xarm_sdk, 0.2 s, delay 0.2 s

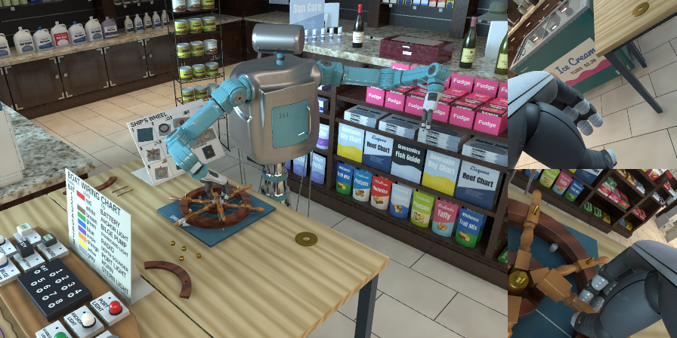R 318 -478 96, 1 -1 -100, 30 96 0, 11, tips 16 31 124, 21 58 126, 5 58 125. L 539 379 264, 0 0 -100, -59 81 0, 30, tips 15 -24 124, 21 -69 125, 4 -70 125. Base. Camera 1634 -1116 991, -76 46 -47, 53 85 -3
right.set_servo_cartesian([318.1, -478.2, 96.1, -179.8, 0.5, 162.8])
right.set_gripper_position(101)
right.move_thumb(15.9, 31.3, 123.9)
right.move_index(20.8, 57.7, 125.6)
right.move_middle(4.6, 57.8, 125.4)
left.set_servo_cartesian([538.8, 379.2, 263.7, 180.0, 0.2, -144.1])
left.set_gripper_position(270)
left.move_thumb(15.2, -24.2, 124.1)
left.move_index(20.9, -69.4, 125.5)
left.move_middle(3.9, -70.0, 125.5)
base.move(0.0, 0.0, 0.0)

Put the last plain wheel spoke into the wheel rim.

right.set_servo_cartesian([318.4, -477.7, 89.4, -180.0, 0.2, 163.0])
right.set_gripper_position(0)
right.move_thumb(16.5, 40.7, 121.0)
right.move_index(20.5, 52.5, 124.0)
right.move_middle(4.1, 54.4, 123.8)
left.set_servo_cartesian([539.0, 379.3, 263.9, 180.0, 0.2, -144.1])
left.set_gripper_position(272)
left.move_thumb(15.3, -24.3, 124.1)
left.move_index(20.9, -69.5, 125.5)
left.move_middle(4.0, -69.4, 125.4)
base.move(-0.2, 0.0, 0.0)
